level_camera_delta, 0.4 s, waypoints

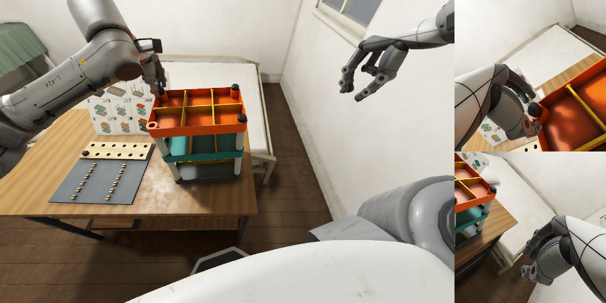R 291 205 339, -1 100 1, -28 -1 96, 19, tips 16 33 134, 26 68 135, 6 68 136, -10 43 71. L -221 287 486, 0 100 4, 7 4 -100, 44, tips 14 -21 134, 25 -81 136, 7 -81 135, -11 -43 71. Base. Head -17 52. Camera 626, 0 79 62, 100 0 0

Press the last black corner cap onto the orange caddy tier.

R501500500t500501500r500500500 L454497497500499500501t500500500i500499500m500500500r500500500 B500500500
